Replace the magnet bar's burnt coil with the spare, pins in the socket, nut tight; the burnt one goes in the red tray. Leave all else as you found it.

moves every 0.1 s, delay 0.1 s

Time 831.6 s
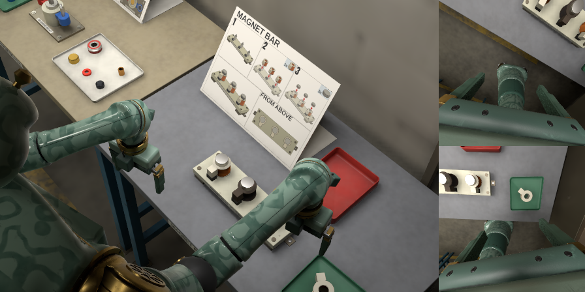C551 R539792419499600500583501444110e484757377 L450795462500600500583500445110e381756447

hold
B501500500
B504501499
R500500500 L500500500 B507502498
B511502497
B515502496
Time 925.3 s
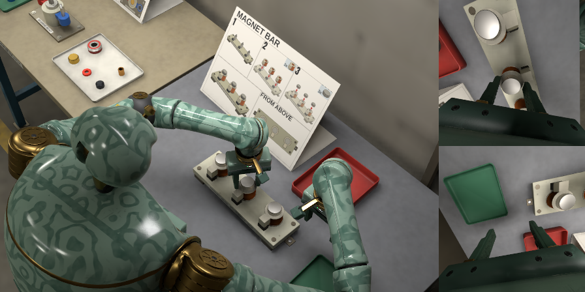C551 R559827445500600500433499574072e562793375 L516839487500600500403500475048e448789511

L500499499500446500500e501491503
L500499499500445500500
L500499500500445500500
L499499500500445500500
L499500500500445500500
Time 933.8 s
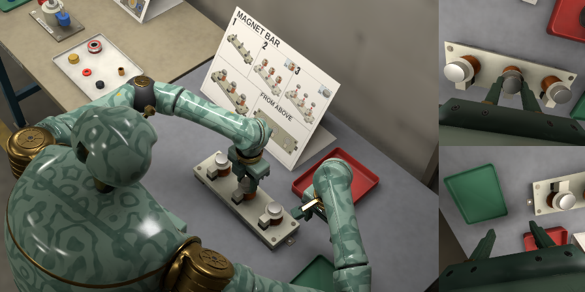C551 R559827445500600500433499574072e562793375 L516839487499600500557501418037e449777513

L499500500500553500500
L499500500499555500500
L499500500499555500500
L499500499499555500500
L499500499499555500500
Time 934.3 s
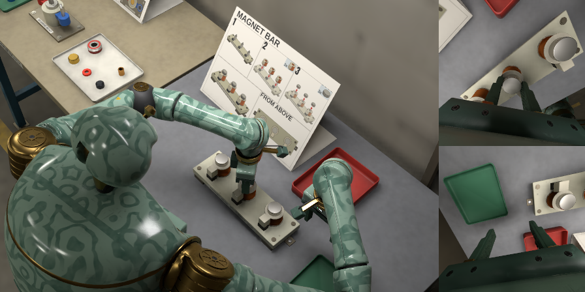C551 R559827445500600500433499574072e562793375 L516839487500600501461501408037e448783512

L499500499499554500500e499514496
L499500499499554500500
L499500498499555500500
L499500498499554501500
L499500498499554501500
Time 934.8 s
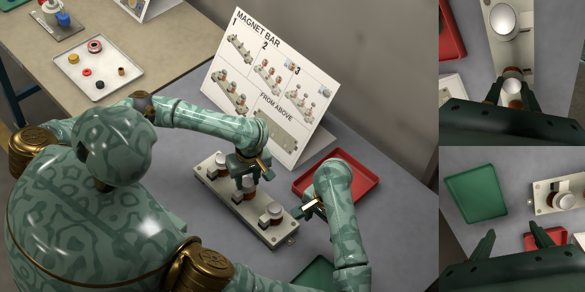C551 R559827445500600500433499574072e562793375 L516839487500600501403500475037e448789511

L498500498499555501500
L498500498500555501500e500513494
L498500498500555501500
L498500498500552501500
L497500498500539501500
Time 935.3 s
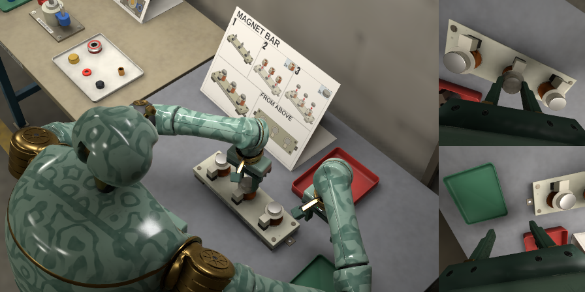C551 R559827445500600500433499574072e562793375 L516839487500600500427500569037e447794508

L497500498500526501500
L497500498500519501500
L497500499500517501500
L497500499500517501500
L497500499500517501500
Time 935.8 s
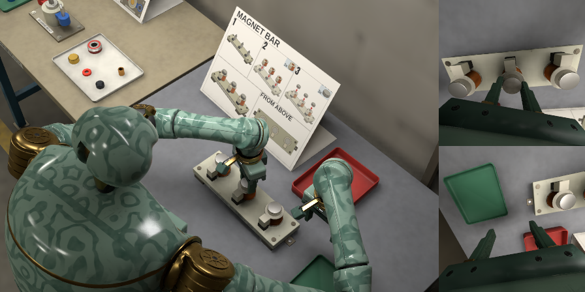C551 R559827445500600500433499574072e562793375 L516839487500600500468500595037e447797507

L497500499500518501500
L497500499500518501500
L498500499500513501500
L499500500500509500500
L500500500500507500500
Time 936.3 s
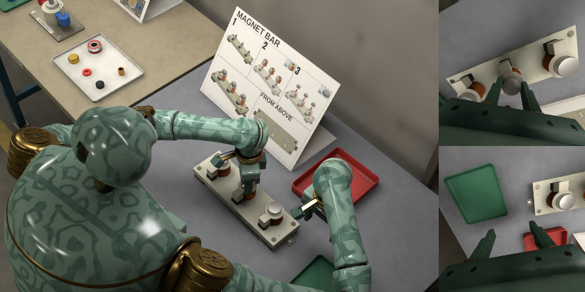C551 R559827445500600500433499574072e562793375 L515839487499600500492500600037e447798506

L500499500500500500500
hold
hold
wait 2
L500499500500505500500
L500499500500511500500
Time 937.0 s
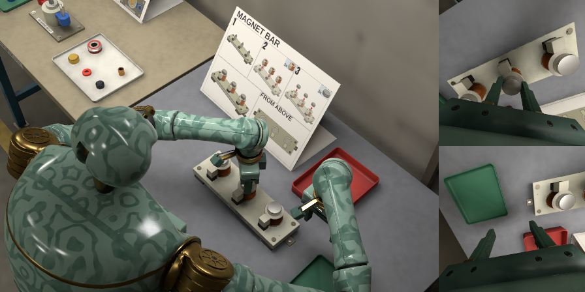C551 R559827445500600500433499574072e562793375 L515839487499600500494500600037e447798506

L500499499500510500500
L499499499500505500529
hold
L499498500
L500497500
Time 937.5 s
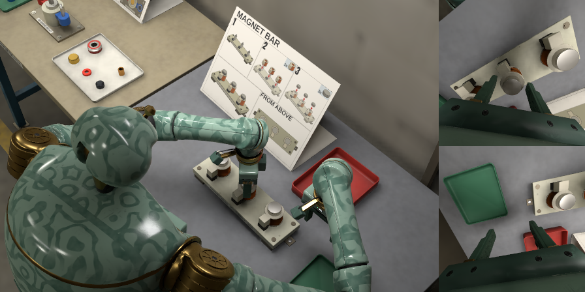C551 R559827445500600500433499574072e562793375 L515839487499600500504500600066e447798506

L500494500
L499485500
L498475500
L492467502
L484464504
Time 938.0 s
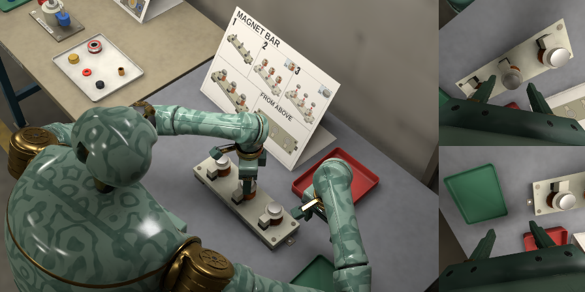C551 R559827445500600500433499574072e562793375 L515831487500600500505500600066e448791510

L473465507
L464471509499500500500
L466478508
L475484506
L487491503500500501500
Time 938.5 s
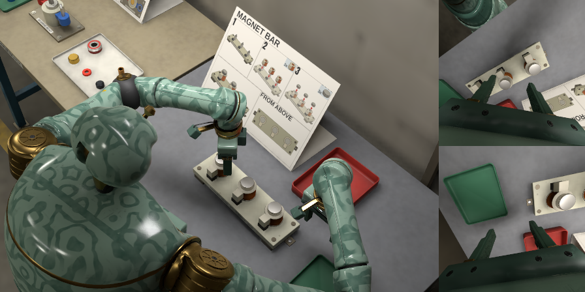C551 R559827445500600501433499574072e562793375 L501816491501600500505500600066e439781521

hold
L499500500
hold
hold
hold
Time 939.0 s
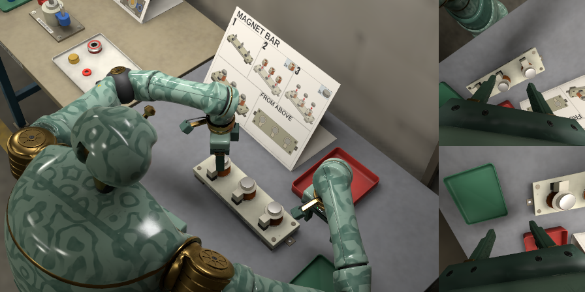C551 R559827445500600500433499574072e562793375 L498814492500600500505500600066e436779523

hold
hold
hold
hold
hold
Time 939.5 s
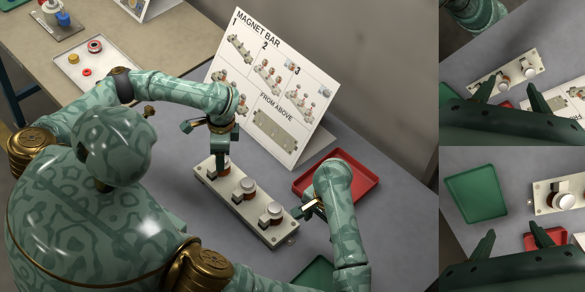C551 R559827445500600500433499574072e562793375 L498814492500600500505500600066e436779523

hold
hold
hold
hold
hold
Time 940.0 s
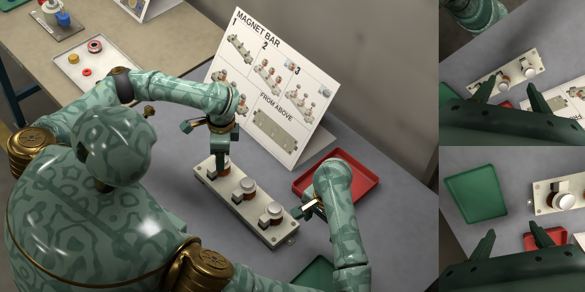C551 R559827445500600500433499574072e562793375 L498814492500600500505500600066e436779523

done
